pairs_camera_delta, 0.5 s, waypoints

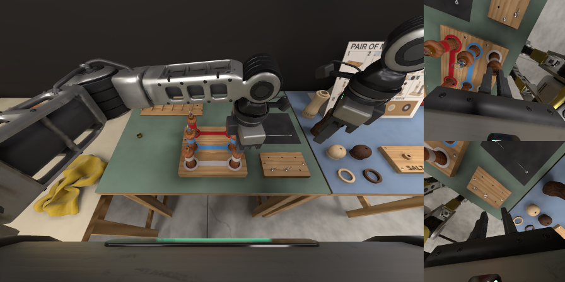R 290 -18 372, 0 58 82, 64 -63 44, 30. L 79 16 406, 0 57 82, 10 82 -57, 12. Base. Head 0 55. Camera 490, 0 -57 -82

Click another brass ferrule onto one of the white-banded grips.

L: position x=+0 y=+11 z=+17 rotation rx=-0.1 ry=-0.1 rz=+0.0 | base forward=+0 left=+0 turn_left=+0.0
